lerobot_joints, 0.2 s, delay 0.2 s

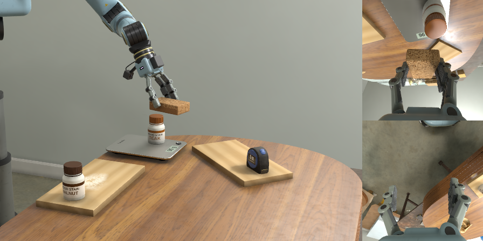R joints 29 0 85 0 -115 0, 515 -241 400, 0 0 -100, 0 100 0, 104. L joints -13 43 110 20 -69 44, 410 475 345, 45 24 -86, -46 89 1, 60. Torso joints 706. Camera 2042 -255 828, -86 42 -29, 43 90 1
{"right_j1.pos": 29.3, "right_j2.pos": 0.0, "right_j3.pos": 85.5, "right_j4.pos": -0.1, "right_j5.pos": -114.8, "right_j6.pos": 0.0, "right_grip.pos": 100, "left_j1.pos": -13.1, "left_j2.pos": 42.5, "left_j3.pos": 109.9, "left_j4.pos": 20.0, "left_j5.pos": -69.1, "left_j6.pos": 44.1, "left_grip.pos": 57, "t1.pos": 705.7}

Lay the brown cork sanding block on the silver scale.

{"right_j1.pos": 29.3, "right_j2.pos": -0.1, "right_j3.pos": 85.5, "right_j4.pos": -0.1, "right_j5.pos": -114.8, "right_j6.pos": 0.0, "right_grip.pos": 100, "left_j1.pos": -13.7, "left_j2.pos": 19.5, "left_j3.pos": 118.3, "left_j4.pos": -3.7, "left_j5.pos": -83.1, "left_j6.pos": 48.6, "left_grip.pos": 52, "t1.pos": 705.7}
